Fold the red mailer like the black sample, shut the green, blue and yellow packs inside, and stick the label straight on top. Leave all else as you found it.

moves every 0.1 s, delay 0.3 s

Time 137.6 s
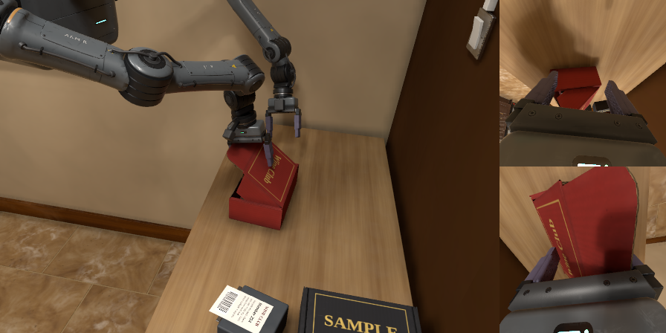C534 R511667494523597493408524530094e451581444 L539673545503586449587473459090e483560600

L523515481500536488500e517520451
L522517478498536488500e513525447
L522516478497535488500e507530443
L521516477497533489500e500535441
L511514469498526491500e496527453
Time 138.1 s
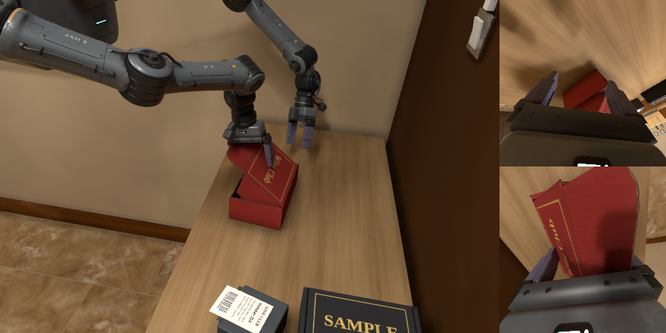C534 R511667494523597493408524530094e451581444 L551679539489590459533464413090e497566576

L499513460498517494500e496515468
L491511456499508497500e499503480
R500501500500500499500 L484510453e501499485
R500503500499500496500 L482509452e499500485
R500505499497499493500 L481509454e499500485
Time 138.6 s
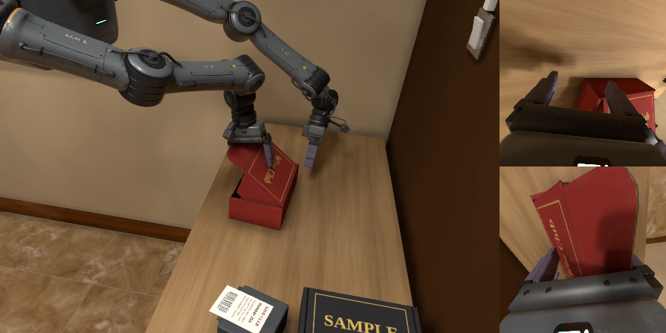C534 R511667494523597492408524530094e451581444 L558687523483591462478459412090e498580549

R501506499496498492500 L480507469e501498496
R502507498497499491500 L482505487e502495509
R505507499496499488500 L490502498e502495510
R508508497495500485500 L494501500e500499505
R510509495494500484500
